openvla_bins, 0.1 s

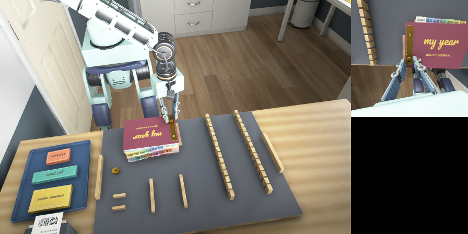R -19 -7 897, 5 69 72, -91 33 -26, 24. Base. Camera 745, -5 -69 -72

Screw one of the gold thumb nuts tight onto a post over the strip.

128 128 128 130 160 161 26 128 128 128
